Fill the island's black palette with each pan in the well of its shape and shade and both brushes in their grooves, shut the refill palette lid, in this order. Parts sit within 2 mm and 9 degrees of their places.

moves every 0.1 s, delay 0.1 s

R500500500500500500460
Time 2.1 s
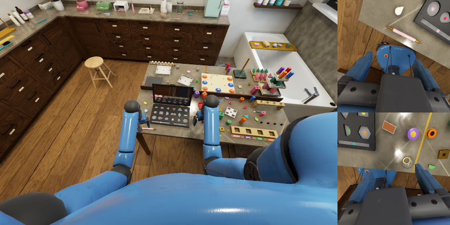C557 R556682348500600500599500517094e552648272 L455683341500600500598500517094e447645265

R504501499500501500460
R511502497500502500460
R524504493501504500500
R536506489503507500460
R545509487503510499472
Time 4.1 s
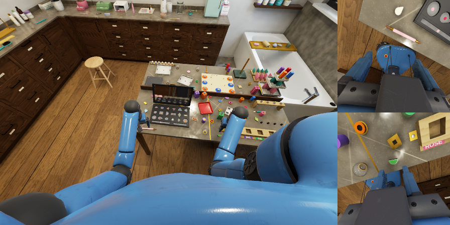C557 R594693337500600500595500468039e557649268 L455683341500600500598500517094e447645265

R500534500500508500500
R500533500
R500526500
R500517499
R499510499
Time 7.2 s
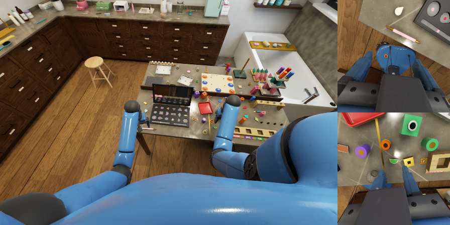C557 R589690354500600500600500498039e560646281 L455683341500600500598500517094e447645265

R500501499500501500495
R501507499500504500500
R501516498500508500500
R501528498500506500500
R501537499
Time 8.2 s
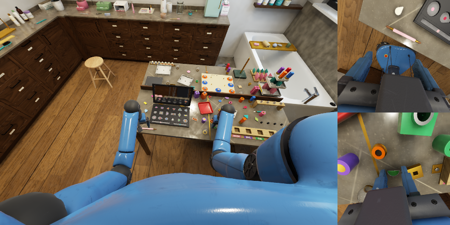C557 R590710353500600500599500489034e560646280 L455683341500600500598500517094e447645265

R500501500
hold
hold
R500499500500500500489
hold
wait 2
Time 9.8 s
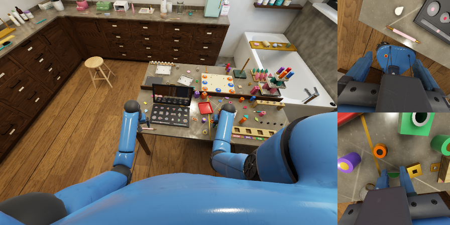C557 R590705354500600500599500490027e560646279 L455683341500600500598500517094e447645265

R479459505500487500500
R465477508499479500500
R454491510499471500500
R448498512500465501500
R447502511500462501500
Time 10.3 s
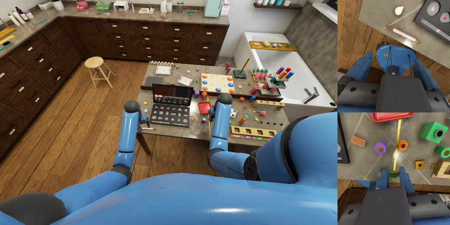C557 R575688357501600500598499521027e557646281 L454682341500600500598500517094e447645265

R449502511500460501500
R450501511500459501500
R451501510500460500500
R450502511501461500500
R449505511500462501500
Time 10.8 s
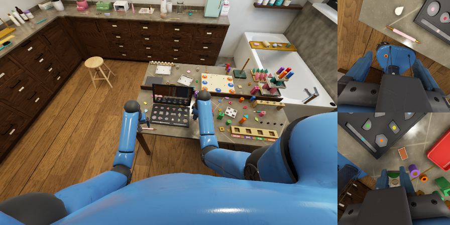C557 R547689364501600500556500583027e550645285 L455682341500600500598500517094e447645265

R452513510500466501500
R457521509500471501500
R468521507501480501500
R480517504501488500500
R491510502500495500500
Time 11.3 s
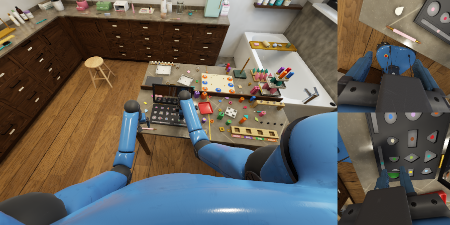C557 R523697369500600500501500600027e542642291 L455683341500600500598500517094e447645265

hold
hold
hold
R501505500
R501511500
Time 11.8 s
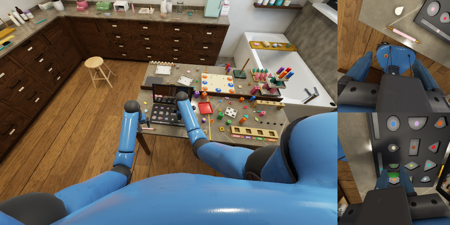C557 R520699370500600500496500600027e541642293 L455683341500600500598500517094e447645265

R501516500500499500500
R501518501
R501515500
R500509500
R500504500
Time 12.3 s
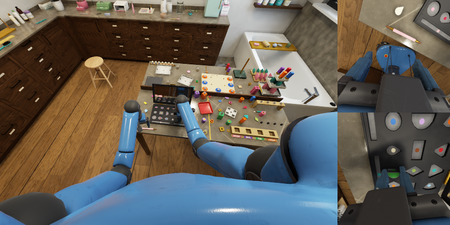C557 R521708370500600500495500600027e541641293 L455683341500600500598500517094e447645265

hold
hold
hold
R500499500
R500498500
hold
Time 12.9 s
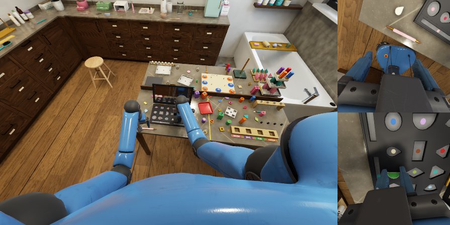C557 R521708370500600500495500600027e541641293 L455683341500600500598500517094e447645265

R499499500
R498500500
hold
R500501500
hold
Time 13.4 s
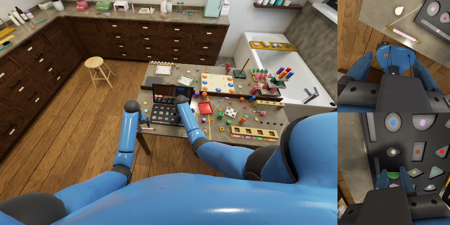C557 R520708370500600500495500600027e541641293 L455682341500600500598500517094e447645265

hold
R500500500
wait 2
R500500500500501500510
R500500500500501500505
hold
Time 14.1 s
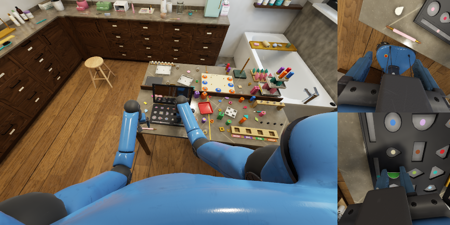C557 R521709370500600500496500600027e541641293 L455683341500600500598500517094e447645265

hold
hold
hold
R502489499
R507478500500503500500
R523470501500510500500
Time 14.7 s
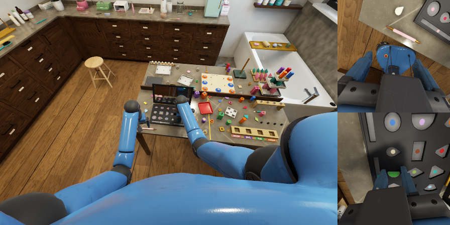C557 R521707370500600500496500600032e541641293 L455683341500600500598500517094e447645265

R540466501500518500500
R551468501500523500500
R555476502500525500500
R548491502500521500500
R536507501499515500500
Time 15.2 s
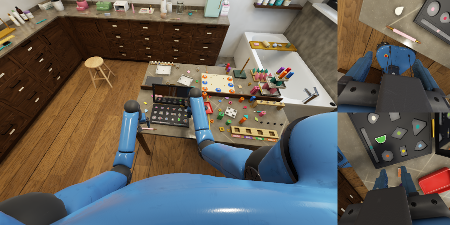C557 R542691371500600500530500596032e548643291 L455682341500600500598500517094e447645265

R521527501499508499500
R508542501500504499500
R502540500
R500530499
R500519499
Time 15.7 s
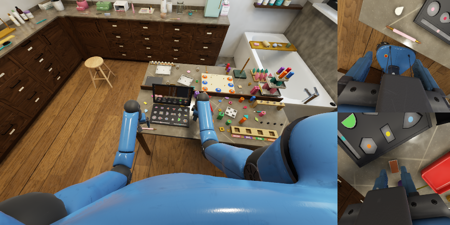C557 R553705371500600500544501590032e552643291 L455683341500600500598500517094e447645265

R500511500
hold
R499501500
hold
hold
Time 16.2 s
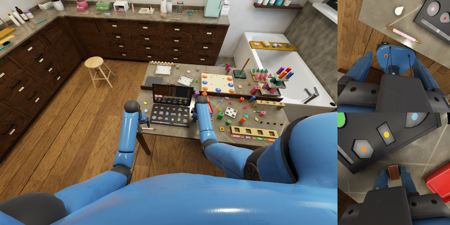C557 R553711371500600500544500590032e551643292 L455683341500600500598500517094e447645265

R500499500500500500484
hold
hold
hold
hold
hold
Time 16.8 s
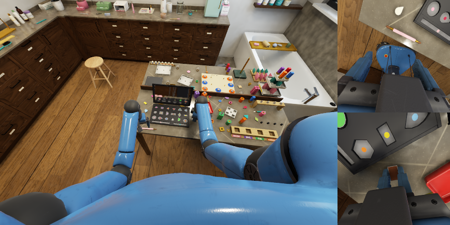C557 R553711371500600500544500590020e551643292 L455683341500600500598500517094e447645265

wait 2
R500486500
R499470500
R496454501500499500500
R492447502500497500500
R479459506500495500500
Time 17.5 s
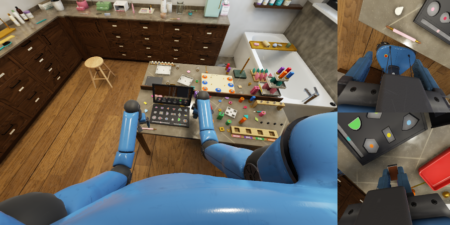C557 R552696372500600501543499590020e551643291 L454683341500600500598500517094e447645265

R464479511499493500500
R450499515499489500500
R441513517500485500500
R440522517500485500500
R445525515500488501500
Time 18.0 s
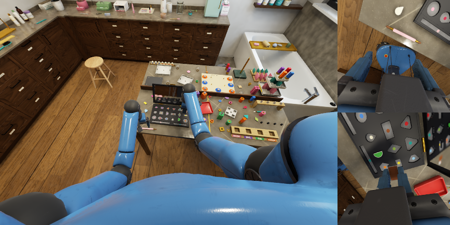C557 R527692379501600500524500597020e544639299 L455683341500600500598500517094e447645265

R458519511501492501500
R472511508501495501500
R486504504
hold
hold
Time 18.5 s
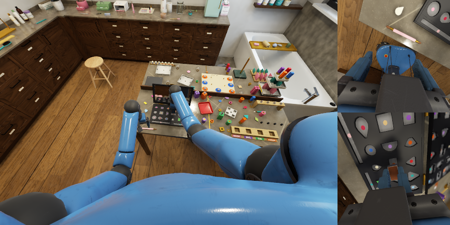C557 R511699383500600500513500599020e535632308 L455683341500600500598500517094e447645265

hold
R501506500
R501512500
R501517500
R500519500
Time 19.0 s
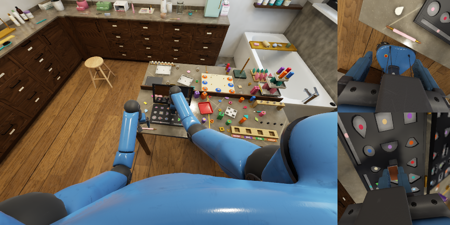C557 R511703383500600500513500599020e535632308 L455683341500600500598500517094e447645265

R500515499
R500509499
hold
hold
hold
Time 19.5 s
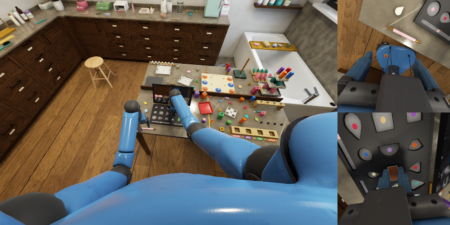C557 R511709383500600500513500599020e534631309 L455683341500600500598500517094e447645265

R500500500500500500510
R500500500500500500505
hold
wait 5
R503489499
R509479496501502500500
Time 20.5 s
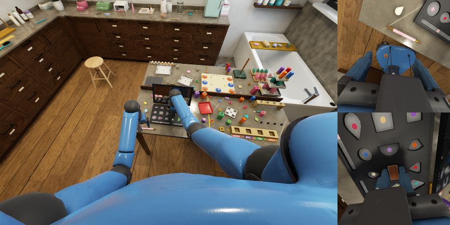C557 R511709383500600500513500599025e534631309 L455683341500600500598500517094e447645265

R528474489501506500500
R546472482501510500500
R556471478502513500500
R558472477503514500500
R556473477503514500500
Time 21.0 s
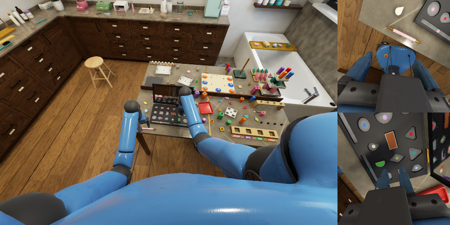C557 R529695377500600503527497596025e543640296 L455683341500600500598500517094e447645265

R552474479502512500500
R540480484501508500500
R526488489500505500500
R514494495
hold
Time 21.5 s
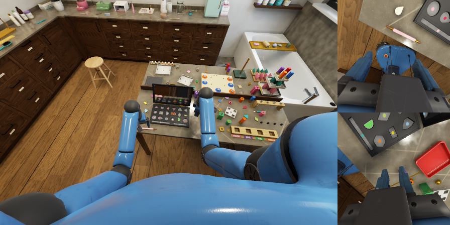C557 R552683367500600507544494590025e551645286 L455682341500600500598500517094e447645265

hold
hold
hold
B503496500
B509489501
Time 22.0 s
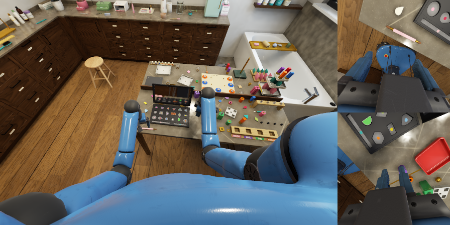C557 R554682367500600507544494589025e552645285 L455683341500600500598500517094e447645265

B516481501
B522474501
B526468502
B530464502
B532461502
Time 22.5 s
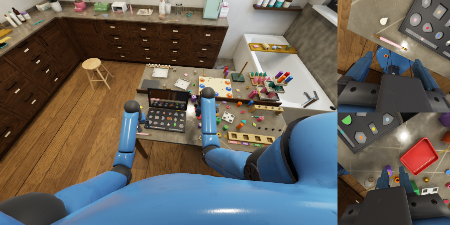C557 R554682367500600507544494589025e550645283 L455683341500600500598500517094e446645263

B533460502
B532461503
B531463503
B528467502
R499499499 B524471501
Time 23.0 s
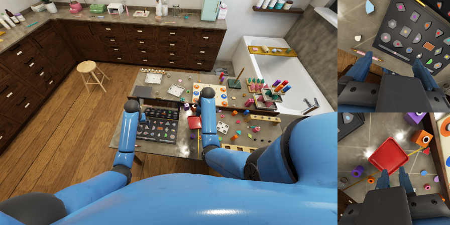C558 R553682366500600507544494589025e550645283 L454683341500600500598500517094e445645263

B519477501
B513484501
B506492501
hold
hold
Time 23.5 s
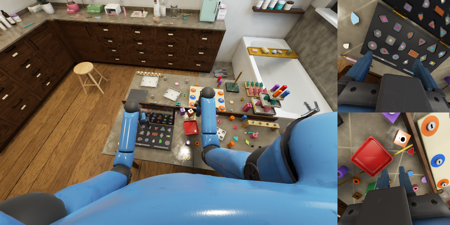C558 R553683366500600506544495589025e550645284 L454683341500600500598501517094e446645264

hold
hold
hold
hold
hold
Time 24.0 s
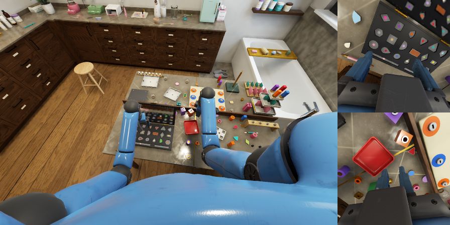C557 R554682366500600507544494589025e551645285 L455683341500600500598500517094e447645265

hold
hold
hold
R509502502500505500512 L494495500502499500500
R519506504499512501500 L488489500505498501500
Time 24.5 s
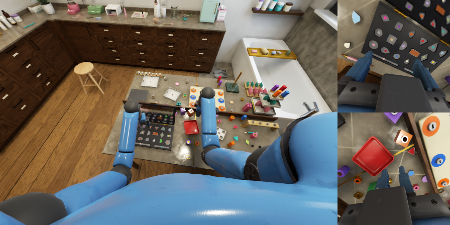C557 R554682367500600507545494589025e552645286 L454682341500600500598500517094e447645265

R529508505498524502500 L480482499511496502500
R536510506497534502500 L473476499515494502500
R538510506497538501500 L466470498516491503500
R537510506497537500500 L461465498514489504500
R531508506498528500500 L457463499513487504500
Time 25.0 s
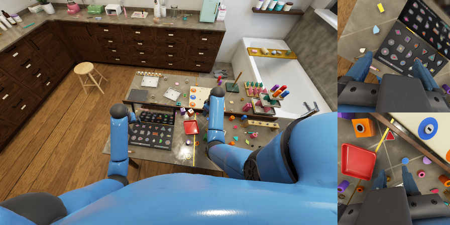C557 R572688370500600502585499552037e556643290 L440669341495597523596498529094e444648256

R522506505499516500500 L456463499513486503500
R511503502499507500500 L456462499513486502500
R503500500 L456462499513487501500
L458464499513489500500
L462467498512491500500
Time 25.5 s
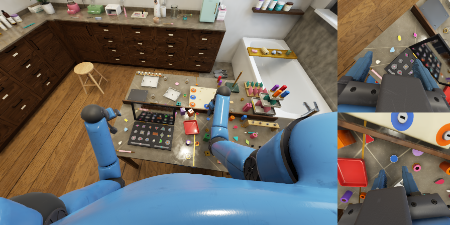C557 R580690371499600500595501532037e560641294 L415648340483588544586491551094e441648255

L471475499508494501500
L482483500505497501500
L492492500
L498498500
hold
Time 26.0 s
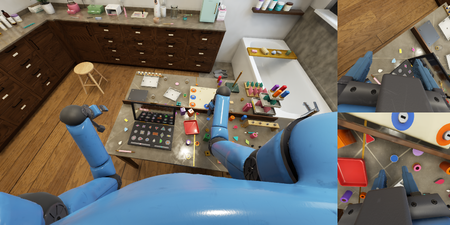C557 R580690371500600500595500532037e560641294 L404639340479583552582485556094e437647257

hold
R500507500
R501517501 L500500500
R501529501500499500500
R501537501
R500535501
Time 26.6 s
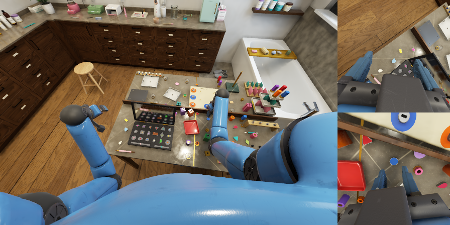C557 R580697371500600500595500533037e560641294 L404639340479583552582485556094e437647258

R500527500
R500517500
R500510499
R500505499
hold
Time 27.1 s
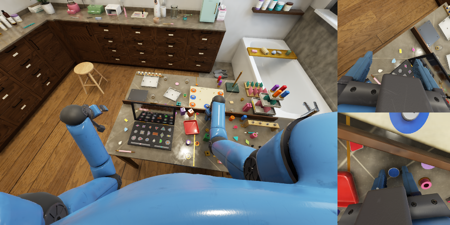C557 R580711371500600500594500533037e561641295 L404639340479583552582485556094e437647258

hold
hold
R500499500500499500484
hold
hold
hold
